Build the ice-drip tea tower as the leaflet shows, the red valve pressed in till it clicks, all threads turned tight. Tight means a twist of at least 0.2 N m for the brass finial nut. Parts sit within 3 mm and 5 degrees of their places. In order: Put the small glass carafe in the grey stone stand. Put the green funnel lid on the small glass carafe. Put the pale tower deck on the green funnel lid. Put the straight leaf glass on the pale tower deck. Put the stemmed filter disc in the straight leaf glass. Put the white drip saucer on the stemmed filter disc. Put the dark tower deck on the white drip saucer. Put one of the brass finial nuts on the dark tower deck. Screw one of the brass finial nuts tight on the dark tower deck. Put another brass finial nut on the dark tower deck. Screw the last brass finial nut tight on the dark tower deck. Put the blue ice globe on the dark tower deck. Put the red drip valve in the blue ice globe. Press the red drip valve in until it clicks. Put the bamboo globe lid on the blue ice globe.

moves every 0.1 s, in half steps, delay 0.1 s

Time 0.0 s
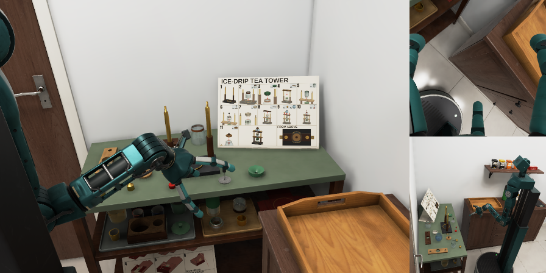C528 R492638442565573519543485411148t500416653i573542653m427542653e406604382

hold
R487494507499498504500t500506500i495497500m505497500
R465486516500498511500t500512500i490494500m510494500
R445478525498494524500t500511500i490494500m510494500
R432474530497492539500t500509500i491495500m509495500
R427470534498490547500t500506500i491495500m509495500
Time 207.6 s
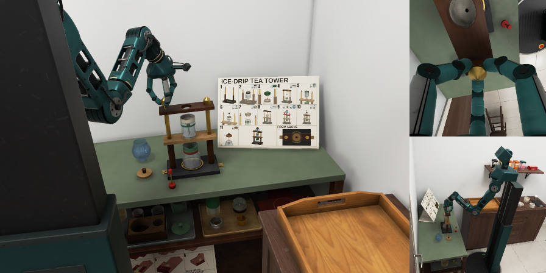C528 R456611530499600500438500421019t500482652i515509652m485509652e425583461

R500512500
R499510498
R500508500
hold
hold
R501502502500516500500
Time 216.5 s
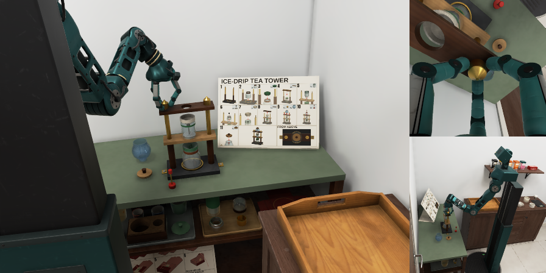C528 R456613530500600500409499460029t500477651i520512652m481511651e423582464

R500500500502404499500t500499501m499501501
R500498500502440499500t500498501i501500500
R502500499
R500500500500498500500
R500500500m499500500
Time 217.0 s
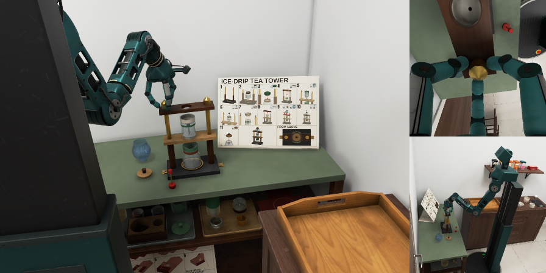C528 R456613530500600500444500417032t500476652i521512652m479512652e424584460

Rt500502500i499499500m501499500
Rt500504500i497498500m503498500
R502500499500502500500t500504500
R502500499500506500500t500504500i497498500m503498500
R500500500500510500500t500504500i497498500m503498500
R498500501500522500500t500504500i497498500m503498500
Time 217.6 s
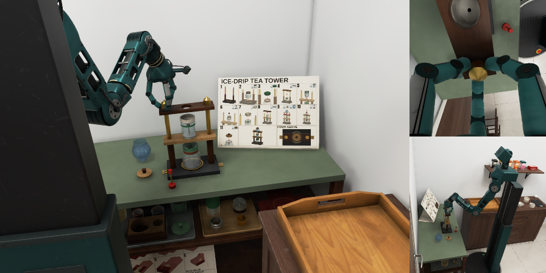C528 R456613530500600500442500419024t500480652i518510652m482510652e424584460

R498500501500538500500t500499500i501500500m501499500
R498500501500562500500t500505498i493496497m506496497
R500500500500580500500t500511495i486492493m513493493
R500500500500588500500t500514493i483490491m516491491
R500500500500590500500t500515492i483490490m517490490
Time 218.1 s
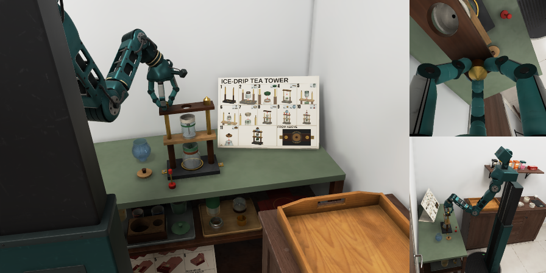C528 R456613530500600500409500459020t500482652i516509652m484509652e423581466

R500500500498590501500
R500498500498584501500t500514493
R500498500500552500500
R500498500499518498500
Rt500512495i486492493m513492493
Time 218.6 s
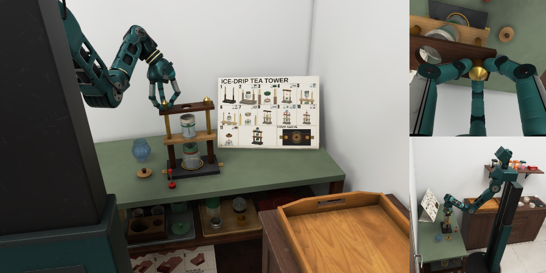C528 R456613530500600500403500524019t500483652i516509652m485509651e424577474

R500498500500500500500t500509495i489493494m510494494
Rm511493494
Rt500507497i492495496m508495496
R500496500t500503499i497498499m503498499
R502492499500498500500t500500501i501500500m499500500
R499492498500486500500t500499500
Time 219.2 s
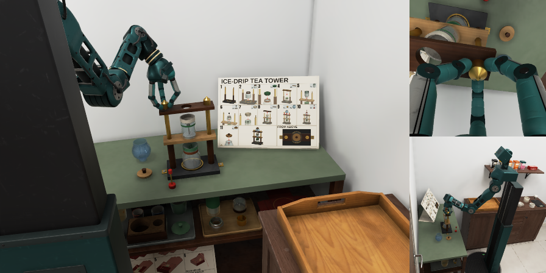C528 R456613530500600500403500524022t500481652i517510652m484509652e424577474

R496494499500474500500t500498499i501501499m499501499
R490498497500470500500t500498499i501501499m498501499
R490500495500468500500t500495500i505503500m495503500
R488500491500468500500t500492500i507504501m493504501
R488500489500468500500t500492499m494504501
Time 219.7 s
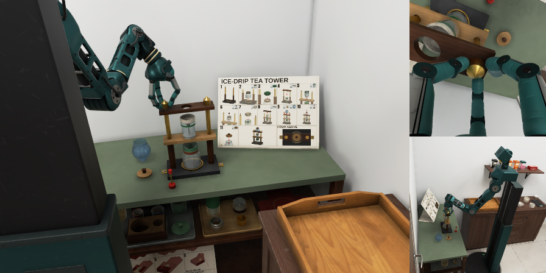C528 R455612530500600500400500499031t500475653i521512652m480511651e422579470

R488500485500468500500t500494499
R490500482500468500500
R489502481500470500500m499501500
R488500479501470502500t500502500
R486500479501468502500t500504500
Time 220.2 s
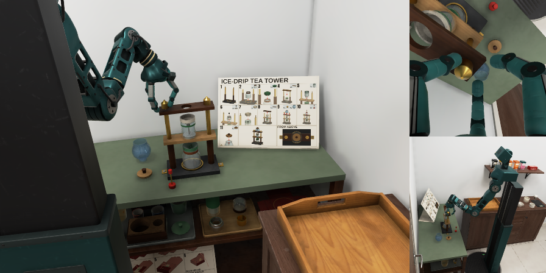C528 R452612525501600500405501470046t500464652i525514653m475514652e421584462

R483502483500468500500t500506499
R479500488500468500500t500508499
R477500495500468500500t500509499
R477500506501468502500t500509499
R480500515501468502500
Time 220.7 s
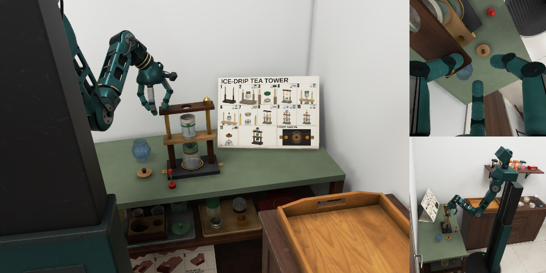C528 R448612521501600500417500444041t500471652i525514653m475514652e419586455

R488502521500474500500t500501500
R497502522500482500500t500498500
R505500521501490502500t500496500
R514500521t500496501
R519500517t500495501
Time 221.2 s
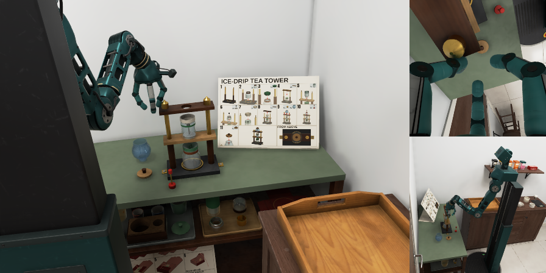C528 R446612527500600500429500430039t500475651i525514653m475514652e420585458

R523500511t500494502
R527500505t500493502
R529500498t500494502
R526502491t500496501
R520500485
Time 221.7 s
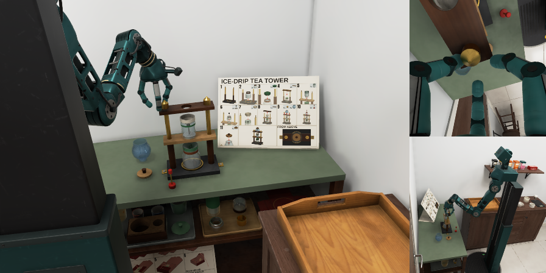C528 R451612529500600500429500430044t500467653i525514653m475514652e422584460

R512500481
R508500480t500502499
R502500480t500504499
R497500480t500505499
R493500479t500507499
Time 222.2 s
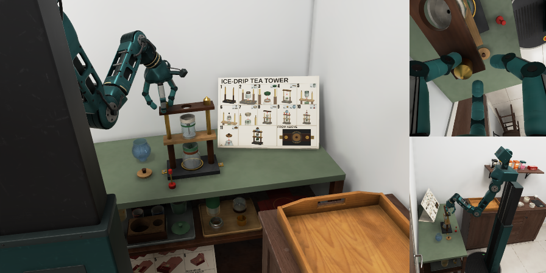C528 R454612524500600500428500430046t500465654i525514653m475514652e422585456

R486500477t500508498
R477500483t500509498
R470500492t500509498
R465500504t500507498
R469500515
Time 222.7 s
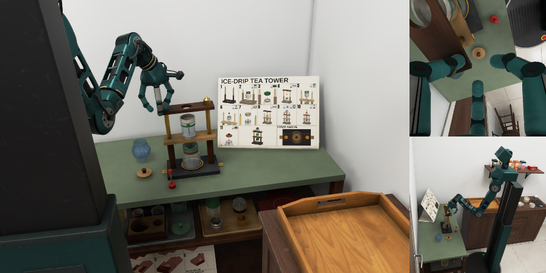C528 R450612520500600500428500430039t500474652i525514653m475514652e420587453

R479500524t500500499
R490500527t500496501
R500500525
R508500523t500494502
R515500520t500493502
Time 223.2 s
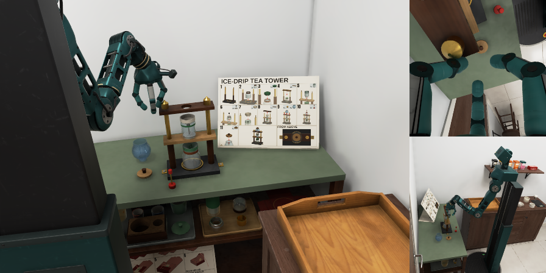C528 R446612526500600500429500430038t500476651i525514653m475514652e420585458

R522502515t500492502
R526502508t500494502
R528500501t500494502
R526500491
R521500486
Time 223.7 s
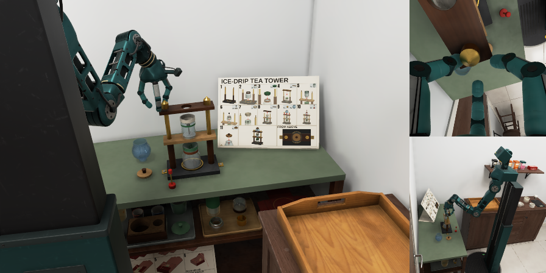C528 R451612529500600500429500430044t500467654i525514653m475514652e422584460

R509500490t500501500
Rt500502499
R500500500499500498500t500504499
Rt500505499
Rt500505499
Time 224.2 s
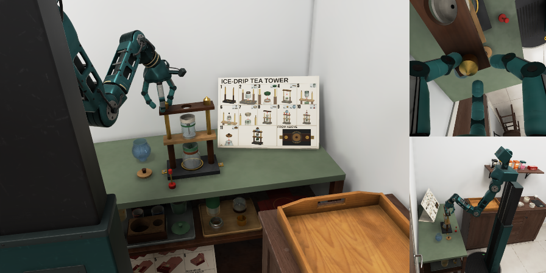C528 R453613528500600500429500430045t500466654i525514653m475514652e422584459

R502498493t500506499
R502498489t500506498
R503498484
R502498480t500507498
R498498475t500508498
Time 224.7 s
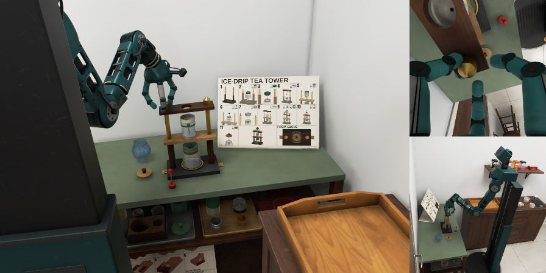C528 R454612526500600500429500430044t500467654i525514653m475514652e422585457

R491500475t500509497
R484500478t500510497
R477498483t500510497
R470498492t500509497
R468500500t500503499
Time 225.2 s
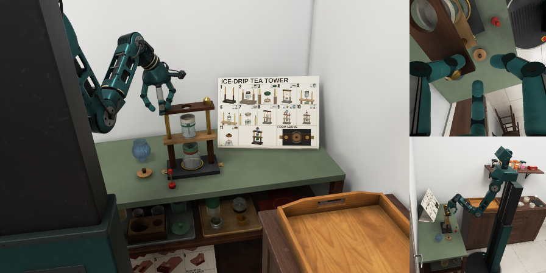C528 R452612520500600500428500430039t500475651i525514653m475514652e420586453

R474502509t500496501
R480500515t500494502
R489500523
R497500527t500495502
R505500528t500494502
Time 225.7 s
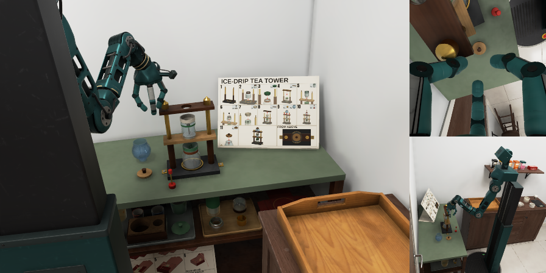C528 R446612524500600500429500430039t500475651i525514653m475514652e419586456

R515502524t500493502
R523502517t500492502
R526502508
R526500502t500494502
R524500496
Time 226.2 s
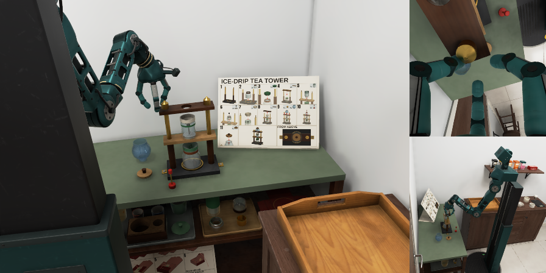C528 R449613529500600500429500430043t500468653i525514653m475514652e421584460

R521500488
R516500486t500502499
R510500486t500503499
R507500483t500505499
R502500480t500506499
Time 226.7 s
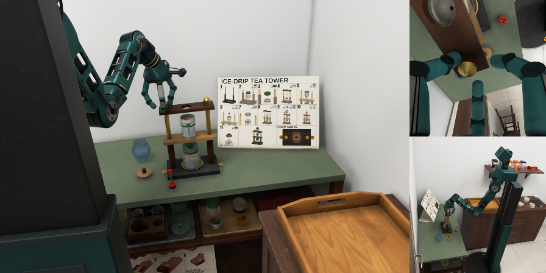C528 R454613526500600500429500430045t500465654i525514653m475514652e422585457

R497500478t500507498
R490500478t500508498
R483500481t500509497
R474500486t500509497
R468500494t500509497
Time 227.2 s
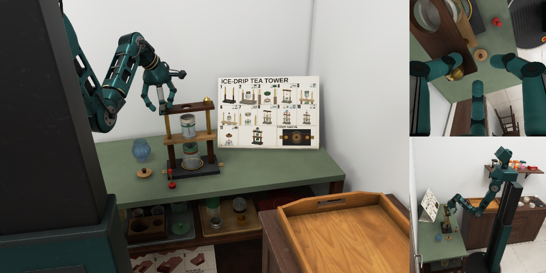C528 R453613521501600500428500430043t500469653i525514653m475514652e421586453

R468500505
R471500514t500501500
R481500524t500498501
R492500526t500496502
R502500525t500495502
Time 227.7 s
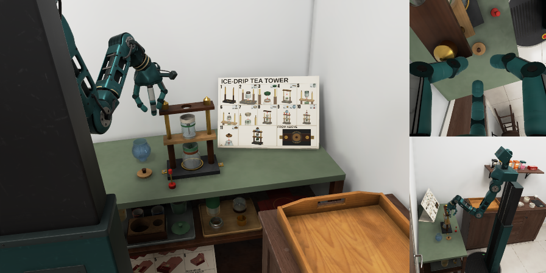C528 R446613524501600500429500430038t500476651i525514653m475514652e419586455

R510500522t500494502
R517500519t500493502
R524502515t500492502
R526502508t500492502
R527500499t500493502
